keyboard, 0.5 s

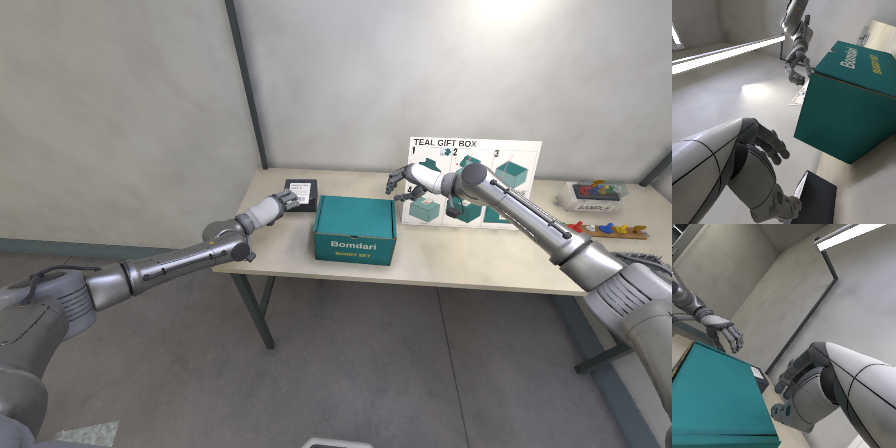R 172 521 626, -47 82 33, -66 -58 48, 14, tips 16 36 134, 25 65 135, 7 66 135, -12 66 132. L -156 606 648, 30 57 76, -72 66 -21, 53, tips 13 -16 134, 25 -85 135, 7 -86 136, -12 -86 131. Base. Head 5 46. Camera 1538, 0 72 69, 100 0 0

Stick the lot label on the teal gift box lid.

L> d8 f7 w15 q19 l24
